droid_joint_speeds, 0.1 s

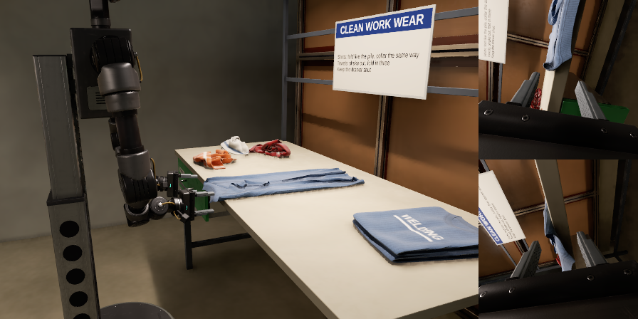R joints 6 11 -95 67 84 -6 -55, 388 -92 816, 99 11 -7, -7 -1 -100, 60. L joints 6 24 -94 76 78 -2 -52, 387 160 817, 98 -21 -7, -7 2 -100, 60. Torso joints 876. Base. Camera 14 -1445 1340, 33 91 -24, 94 -35 -1

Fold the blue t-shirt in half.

[-0.02, 0.04, 0.34, 0.08, -0.30, 0.13, -0.06, 0.54, 0.00, -0.01, 0.00, -0.02, -0.01, 0.00, 0.01, 0.45, 0.002, 0.000, 0.000, 0.00]
